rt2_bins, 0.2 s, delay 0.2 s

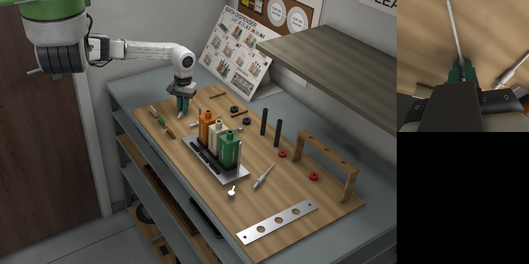R 790 248 25, -5 -4 -100, 64 -77 0, 13. Base. Camera 154 -934 950, 41 68 -61, 86 -51 0

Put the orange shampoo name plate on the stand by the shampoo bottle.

0 128 128 128 128 128 128 180 128 128 128
